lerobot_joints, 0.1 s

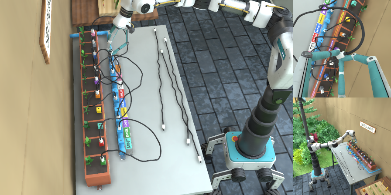R joints 100 20 -80 57 89 -77 35, 844 -97 1143, 38 27 -89, 92 -1 39, 11, tips 0 -12 198, -7 7 193, -12 4 198. Torso joints 362. Base. Camera 675 1103 2294, 0 -62 -78, -100 0 0
{"j1.pos": 100.3, "j2.pos": 19.9, "j3.pos": -80.3, "j4.pos": 56.6, "j5.pos": 88.9, "j6.pos": -77.2, "j7.pos": 34.7, "grip.pos": 6, "thumb_x.pos": 0.0, "thumb_y.pos": -12.3, "thumb_z.pos": 197.8, "index_x.pos": -7.0, "index_y.pos": 7.1, "index_z.pos": 192.7, "middle_x.pos": -11.9, "middle_y.pos": 4.5, "middle_z.pos": 198.0, "t1.pos": 362.1, "forward.pos": 0.0, "left.pos": 0.0, "turn_left.pos": 0.0}

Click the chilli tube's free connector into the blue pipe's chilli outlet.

{"j1.pos": 96.3, "j2.pos": 24.8, "j3.pos": -79.7, "j4.pos": 62.2, "j5.pos": 87.5, "j6.pos": -66.2, "j7.pos": 42.7, "grip.pos": 25, "thumb_x.pos": 0.0, "thumb_y.pos": 20.3, "thumb_z.pos": 183.1, "index_x.pos": -27.5, "index_y.pos": -15.7, "index_z.pos": 177.1, "middle_x.pos": 28.3, "middle_y.pos": -17.3, "middle_z.pos": 175.1, "t1.pos": 359.8, "forward.pos": 0.1, "left.pos": 0.0, "turn_left.pos": 0.0}
